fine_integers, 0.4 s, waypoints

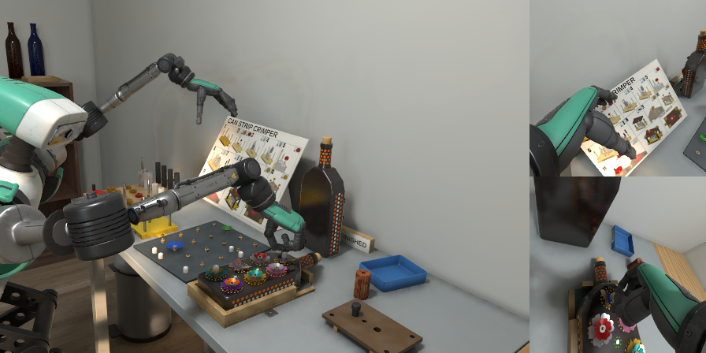R 715 -258 75, 0 0 -100, 96 -27 0, 0, tips 17 41 107, 19 52 108, 6 43 74, -10 40 66, -21 40 59. L 665 265 296, 20 -31 -93, -98 -4 -19, 96, tips 15 12 123, 21 -106 124, 4 -106 125, -13 -107 122, -28 -104 102. Base. Camera 354 -1146 555, 31 90 -30, 95 -31 4
71482,-25825,7505,24978,19032,51,0,1734,4059,10675,1894,5239,10841,634,4308,7377,-1029,4016,6600,-2135,3962,5928,66540,26491,29605,21399,-21125,5586,9600,1509,1201,12308,2107,-10567,12423,399,-10620,12530,-1252,-10690,12154,-2812,-10438,10221,0,0,0

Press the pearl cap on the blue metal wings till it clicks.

71509,-25823,5901,24991,19034,22,0,2338,6909,8155,2631,2503,8285,635,4307,7077,-1026,4014,6185,-2043,3965,5574,66561,26480,29582,21400,-21124,5581,9600,1509,1201,12308,2107,-10566,12423,400,-10620,12530,-1251,-10690,12154,-2812,-10438,10221,-12,-3,0
